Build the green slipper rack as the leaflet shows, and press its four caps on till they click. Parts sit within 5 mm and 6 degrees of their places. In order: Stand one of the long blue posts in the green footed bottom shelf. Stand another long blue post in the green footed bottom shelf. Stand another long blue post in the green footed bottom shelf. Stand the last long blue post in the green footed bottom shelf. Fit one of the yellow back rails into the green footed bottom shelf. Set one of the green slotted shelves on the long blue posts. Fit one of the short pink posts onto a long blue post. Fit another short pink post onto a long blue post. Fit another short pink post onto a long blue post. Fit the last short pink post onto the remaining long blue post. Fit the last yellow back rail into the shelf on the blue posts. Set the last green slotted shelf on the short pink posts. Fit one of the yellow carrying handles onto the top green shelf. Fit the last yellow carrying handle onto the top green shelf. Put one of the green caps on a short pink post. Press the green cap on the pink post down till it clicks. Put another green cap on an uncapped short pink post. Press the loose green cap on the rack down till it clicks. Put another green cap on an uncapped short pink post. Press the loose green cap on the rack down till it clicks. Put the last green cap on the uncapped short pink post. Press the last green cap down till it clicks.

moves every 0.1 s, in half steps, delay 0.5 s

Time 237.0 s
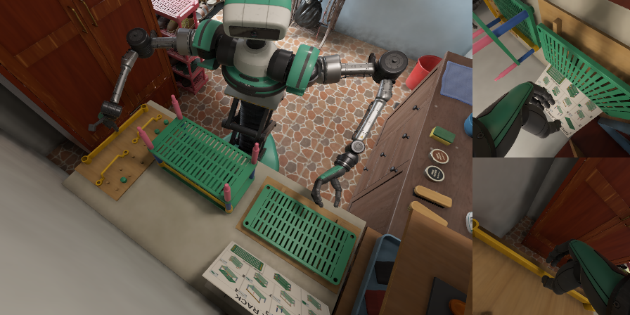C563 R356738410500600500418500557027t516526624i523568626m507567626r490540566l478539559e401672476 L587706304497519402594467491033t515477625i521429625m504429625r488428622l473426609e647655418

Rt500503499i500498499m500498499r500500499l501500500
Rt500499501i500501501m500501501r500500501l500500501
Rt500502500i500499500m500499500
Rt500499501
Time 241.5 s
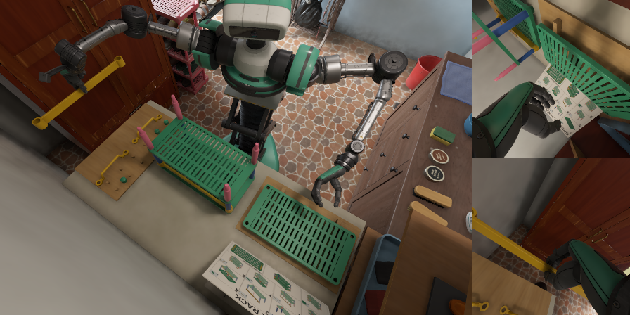C563 R357670410500600500418500557004t515536624i524555626m506555625r490543556l478542551e405645473 L587706304497519402594467491033t515477625i521429625m504429625r488428622l473426609e647655418

hold
hold
B499503501
B497510504
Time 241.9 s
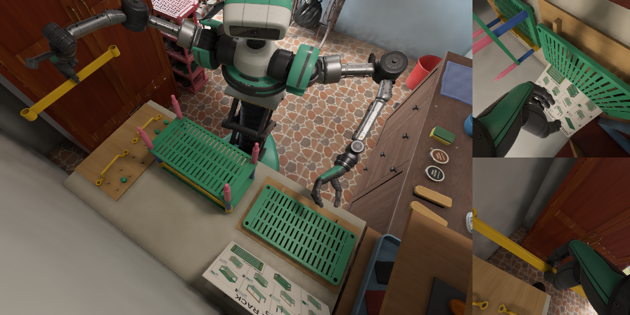C563 R357660410500600500418499557004t515536624i524555626m506555625r490543556l478542551e408638471 L587706304497519402594467491033t515477625i521429625m504429625r488428622l473426609e647655418

B494519508
B492528512
B489535516
B487541518
B485546520
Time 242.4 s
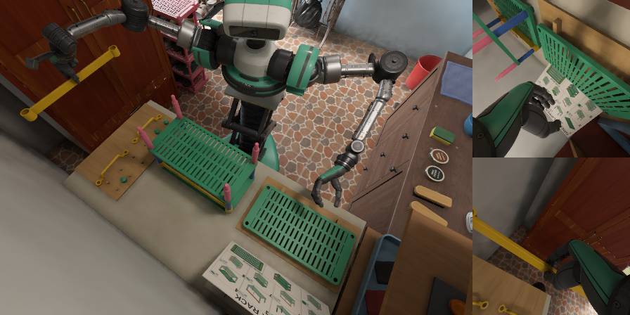C563 R357660410500600500418500557004t515536624i524555626m506555625r490543556l478542551e408638471 L588706305497519402594467491033t515477625i521429625m504429625r488428622l473426609e647655418

B485550521
B484551523
B484551523
B484550522
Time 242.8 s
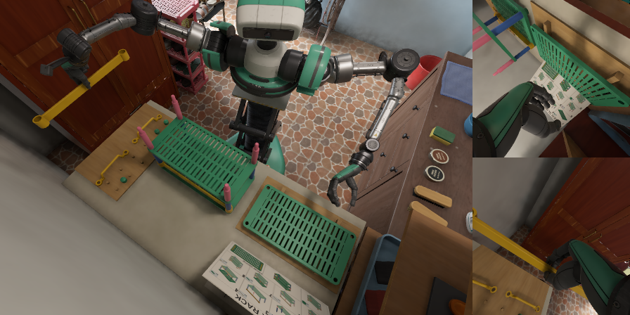C563 R371660402500600500416500554004t515536624i524555626m506555625r490543556l478542551e418638466 L605706305501519402594467494033t515477625i521429625m504429625r488428622l473426609e659655421

B485547520
B486543519
B489537517
B491530513
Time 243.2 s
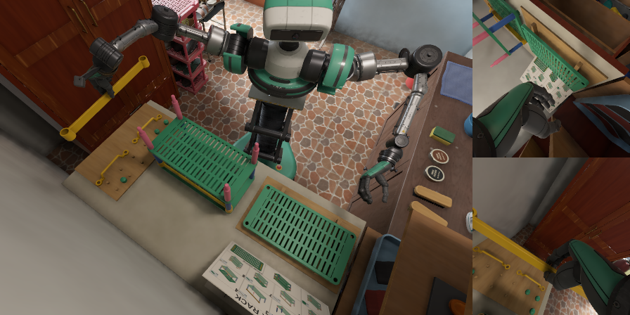C563 R396660391499600500413499549004t515536624i524555626m506555625r490543556l478542551e438638458 L636706308507519402594467500033t515477625i521429625m504429625r488428622l473426609e681655427

B494521509
R492504500500500498500 B496512505
hold
hold
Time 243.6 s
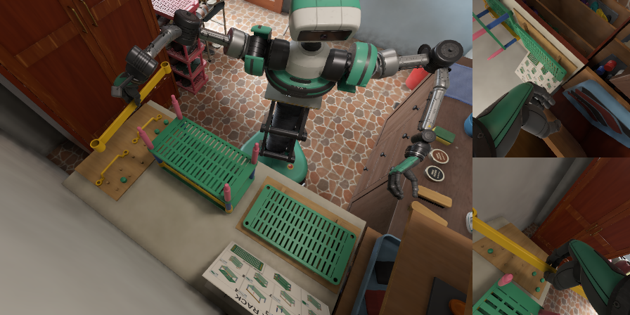C563 R420660382499600500410499544004t515536624i524555626m506555625r490543556l478542551e458638451 L664706313512519403594467505033t515477625i521429625m504429625r488428622l473426609e703655434

hold
hold
hold
R506496496500496500500
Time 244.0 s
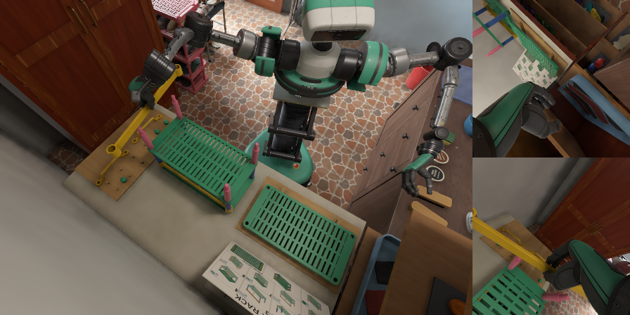C563 R430660378499600500409499542004t515536624i524555626m506555625r490543556l478542551e468638447 L675706315514519403594467507033t515477625i521429625m504429625r488428622l473426609e713655438

R508500490500490498500
R513502480502482496500e498510496
R519502472502472496500
R525500463502464494500t500507498i499495498m500497499
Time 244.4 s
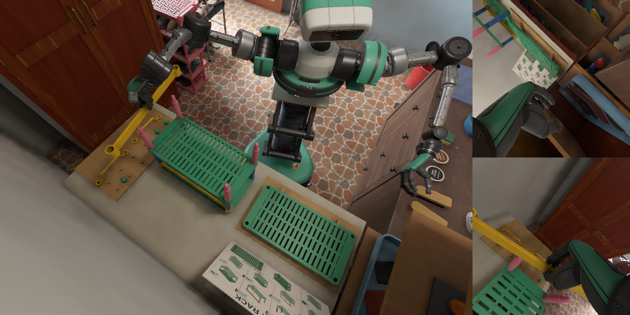C563 R428660378500600500409500542004t515536624i524555626m506555625r490543556l478542551e468638448 L674706315514519403594467507033t515477625i521429625m504429625r488428622l473426609e713655438

R533498455500456492500
R535498451502454492500
R535500451502454492500
R533502451502454492500
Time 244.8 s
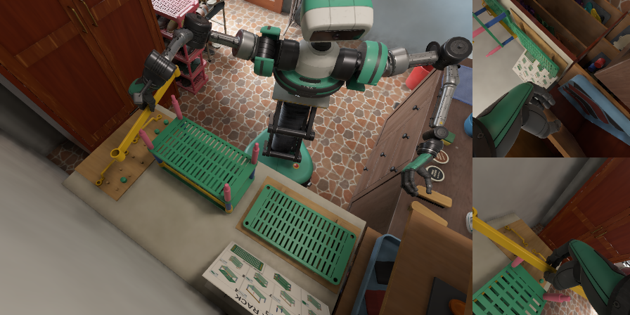C563 R431660376502600501406501534004t515536624i524555626m506555625r490543556l478542551e468638447 L674706315514519403594467507033t515477625i521429625m504429625r488428622l473426609e713655438

R533502451500452492500
R533500451500452492500
R535500451500454492500e508492482
R535500451502454492500e513488478
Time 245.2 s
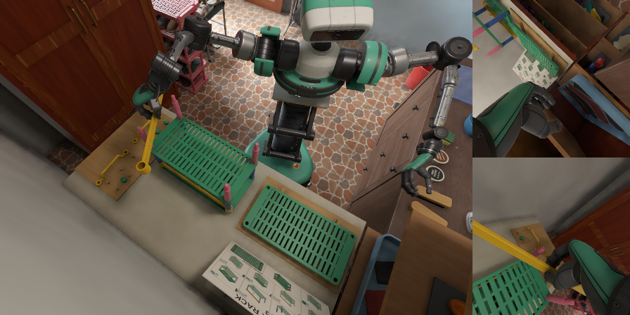C563 R437660367506600504400506505004t515536624i524554625m507555626r490543556l478542551e468639445 L674706315514519403594467507033t515477625i521429625m504429625r488428622l473426609e713655438

R535500451502454492500
R535500451502454492500
R535500451500454492500
R533500451500454492500
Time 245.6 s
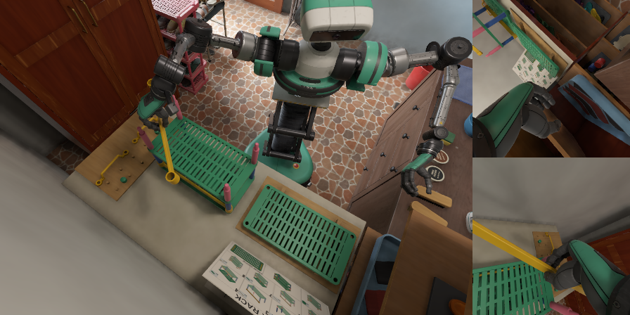C563 R444661357510599508405512473004t515536624i524554625m507555626r490543556l478542551e469639441 L674706315514519403594467507033t515477625i521429625m504429625r488428622l473426609e713655438

R533502453500456492500
R529506459500462494500
R525510469500468496500
R514516482500480498500
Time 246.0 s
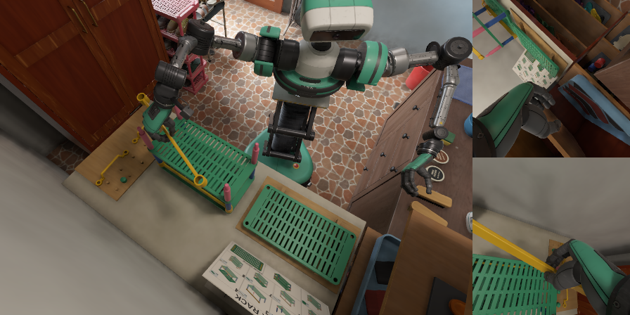C563 R451661347512598514419518444004t515536624i524554625m507555626r490543556l478542551e472637436 L674706315514519403594467507033t515477625i521429625m504429625r488428622l473426609e713655438

R504518492t502508498m499496498
R500514500
hold
hold
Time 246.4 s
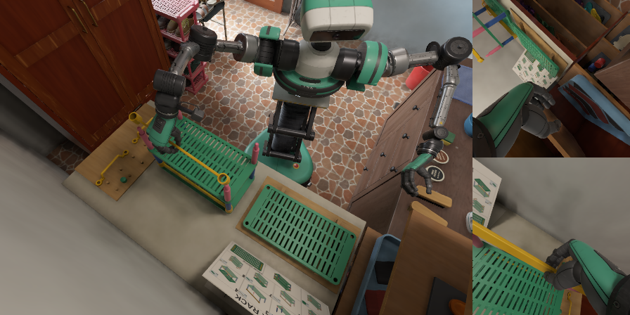C563 R458662338512598519439522424004t515536624i524554625m507555626r490543556l478542551e475637429 L674706315514519403594467507033t515477625i521429625m504429625r488428622l473426609e713655438

R500498500
hold
R498502500
R494508502498502502500
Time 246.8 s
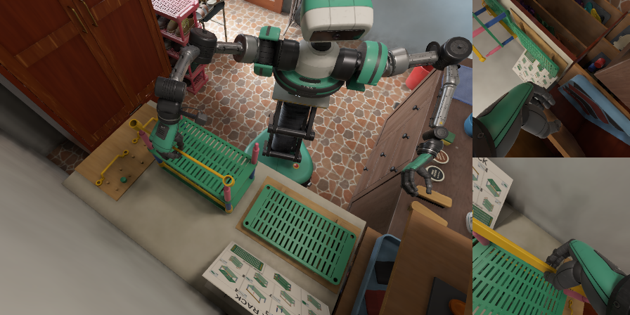C563 R459665337512597520444523420004t515536624i524554625m506555625r490543556l478542551e475639427 L674706315514519403594467507033t515477625i521429625m504429625r488428622l473426609e713655438

R492514502496504504500
R492518502496504504500
R494520500
R496522500e496502508
R498522498
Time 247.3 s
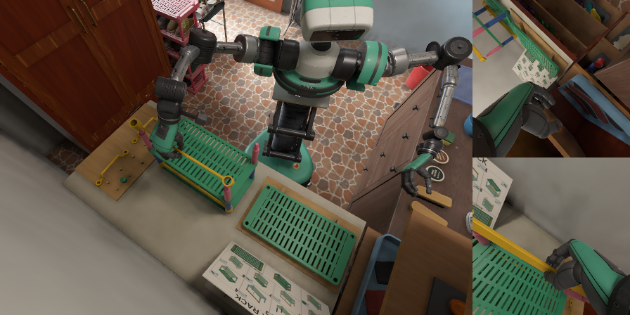C563 R459665337512597519444522420004t515536624i524554625m506555625r490543556l478542551e475639427 L674706315514519403594467507033t515477625i521429625m504429625r488428622l473426609e713655438

R498520498
R496520496
R496520496
R498520498
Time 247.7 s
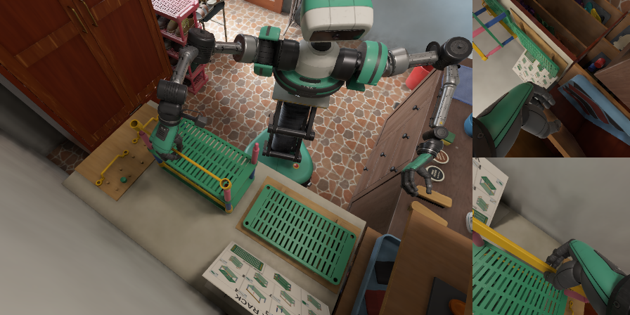C563 R457669337510598517442520421004t515536624i524554625m506555625r490543556l478542551e473641429 L674706315514519403594467507033t515477625i521429625m504429625r488428622l473426609e713655438

R500518500
R502516500498500502500
R502512502496500504500
R502510506492500506500
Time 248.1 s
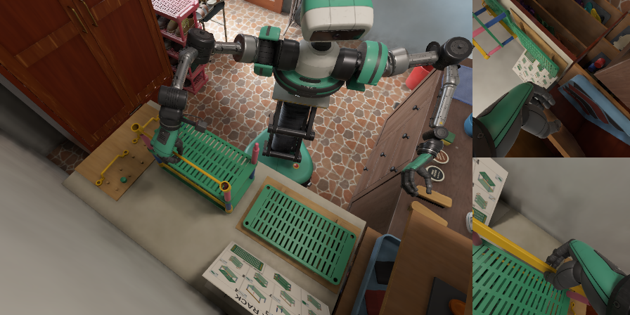C563 R457673336510598517442520421004t515536624i524554625m506555625r490543556l478542551e472642430 L674706315514519403594467507033t515477625i521429625m504429625r488428622l473426609e713655438

R504506508486500510500
R506506510482500512500
R508506510482500512500
R506506510484500510500
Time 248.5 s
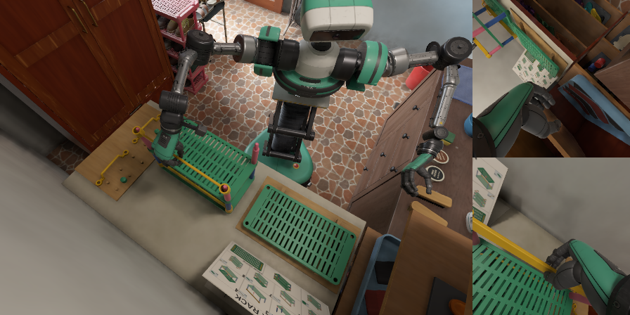C563 R456677336510598517442519421004t515536624i524554625m506555625r490543556l478542551e471643431 L674706315514519403594467507033t515477625i521429625m504429625r488428622l473426609e713655438

R506504506488500508500
R504502504492500506500
hold
hold
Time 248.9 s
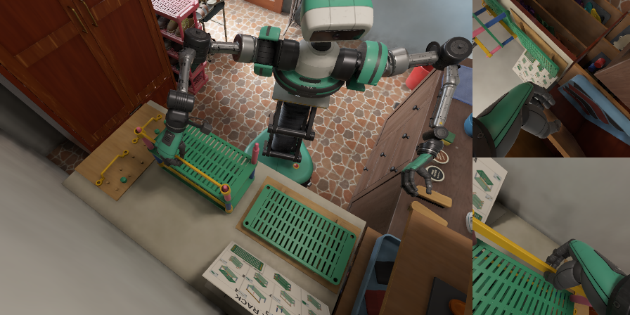C563 R457679337503600508441509420004t515536624i524555625m506555625r490543556l478542551e468645437 L674706315514519403594467507033t515477625i521429625m504429625r488428622l473426609e713655438

hold
hold
hold
R498500500
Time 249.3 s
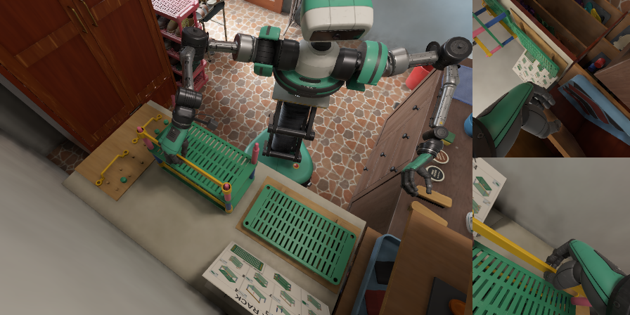C563 R458680338498600499441498419004t515536624i524554625m506555625r490543556l478542551e465648442 L674706315514519403594467507033t515477625i521429625m504429625r488428622l473426609e713655438

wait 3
R500510502
R500524502
R500544502e496508506
R500558500
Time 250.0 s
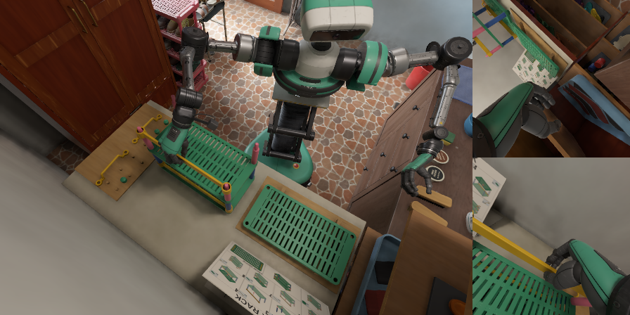C563 R458680338497600499441497419004t515536624i524554625m506555625r490543556l478542551e465648442 L674706315514519403594467507033t515477625i521429625m504429625r488428622l473426609e713655438

R500564500
R500564500
R500556500
R500548500
R500536500
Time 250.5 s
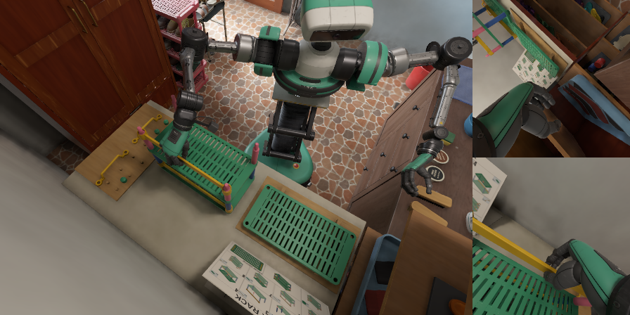C563 R458685338497600499441497419004t515536624i524554625m506555625r490543556l478542551e465649443 L674706315514519403594467507033t515477625i521429625m504429625r488428622l473426609e713655438

R500524500
R500512502
hold
hold
